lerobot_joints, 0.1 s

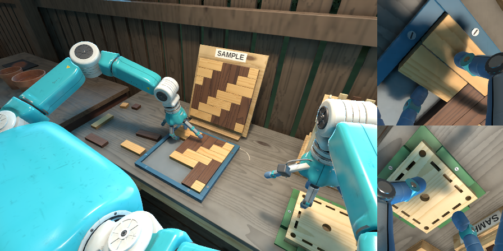R joints 104 103 -82 106 111 -98 21, 391 -468 150, 0 1 -100, 100 8 0, 43, tips 0 -28 123, 93 0 112, 0 28 123, -94 0 110. L joints 117 31 -101 88 -75 62 79, 511 12 33, 21 -7 -98, 98 7 20, 43, tips 0 28 123, 96 0 108, 0 -29 123, -96 0 109. Torso joints 293. Base. Camera -3 -446 588, 62 50 -60, 61 -79 -4
{"right_j1.pos": 104.1, "right_j2.pos": 103.2, "right_j3.pos": -82.3, "right_j4.pos": 105.5, "right_j5.pos": 111.2, "right_j6.pos": -98.2, "right_j7.pos": 20.9, "right_grip.pos": 34, "right_thumb_x.pos": 0.0, "right_thumb_y.pos": -28.2, "right_thumb_z.pos": 123.3, "right_index_x.pos": 92.8, "right_index_y.pos": 0.0, "right_index_z.pos": 111.6, "right_middle_x.pos": 0.0, "right_middle_y.pos": 27.9, "right_middle_z.pos": 123.0, "right_ring_x.pos": -94.5, "right_ring_y.pos": 0.0, "right_ring_z.pos": 110.1, "left_j1.pos": 117.5, "left_j2.pos": 31.2, "left_j3.pos": -101.2, "left_j4.pos": 87.7, "left_j5.pos": -74.7, "left_j6.pos": 62.0, "left_j7.pos": 79.5, "left_grip.pos": 34, "left_thumb_x.pos": 0.0, "left_thumb_y.pos": 28.1, "left_thumb_z.pos": 123.0, "left_index_x.pos": 95.9, "left_index_y.pos": 0.0, "left_index_z.pos": 108.5, "left_middle_x.pos": 0.0, "left_middle_y.pos": -28.8, "left_middle_z.pos": 123.2, "left_ring_x.pos": -95.9, "left_ring_y.pos": 0.0, "left_ring_z.pos": 108.7, "t1.pos": 293.1, "forward.pos": 0.0, "left.pos": 0.0, "turn_left.pos": 0.0}

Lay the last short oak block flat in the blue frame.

{"right_j1.pos": 104.1, "right_j2.pos": 103.2, "right_j3.pos": -82.3, "right_j4.pos": 105.5, "right_j5.pos": 111.2, "right_j6.pos": -98.2, "right_j7.pos": 20.9, "right_grip.pos": 34, "right_thumb_x.pos": 0.0, "right_thumb_y.pos": -27.8, "right_thumb_z.pos": 123.2, "right_index_x.pos": 96.3, "right_index_y.pos": 0.0, "right_index_z.pos": 108.3, "right_middle_x.pos": 0.0, "right_middle_y.pos": 28.4, "right_middle_z.pos": 123.3, "right_ring_x.pos": -96.7, "right_ring_y.pos": 0.0, "right_ring_z.pos": 108.0, "left_j1.pos": 117.5, "left_j2.pos": 31.1, "left_j3.pos": -100.6, "left_j4.pos": 86.8, "left_j5.pos": -73.5, "left_j6.pos": 63.2, "left_j7.pos": 78.1, "left_grip.pos": 34, "left_thumb_x.pos": 0.0, "left_thumb_y.pos": 27.4, "left_thumb_z.pos": 123.0, "left_index_x.pos": 95.9, "left_index_y.pos": 0.0, "left_index_z.pos": 108.4, "left_middle_x.pos": 0.0, "left_middle_y.pos": -27.6, "left_middle_z.pos": 123.0, "left_ring_x.pos": -95.8, "left_ring_y.pos": 0.0, "left_ring_z.pos": 108.8, "t1.pos": 293.1, "forward.pos": 0.2, "left.pos": 0.0, "turn_left.pos": 0.0}
